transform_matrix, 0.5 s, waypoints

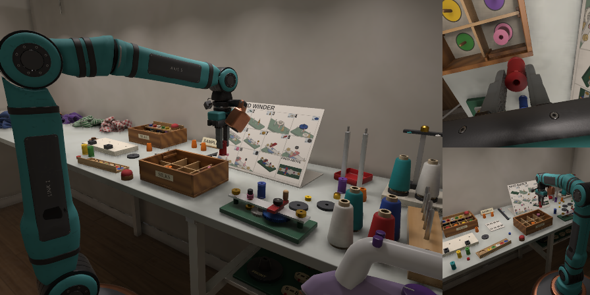R 604 55 952, 0 0 -100, 93 36 0, 27. Base. Camera 62 -814 1220, 51 82 -26, 85 -53 -1
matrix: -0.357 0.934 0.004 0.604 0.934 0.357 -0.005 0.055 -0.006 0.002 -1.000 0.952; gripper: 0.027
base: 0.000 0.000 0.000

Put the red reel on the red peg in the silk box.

matrix: -0.358 0.934 0.001 0.443 0.934 0.358 0.000 0.208 0.000 0.001 -1.000 0.951; gripper: 0.017
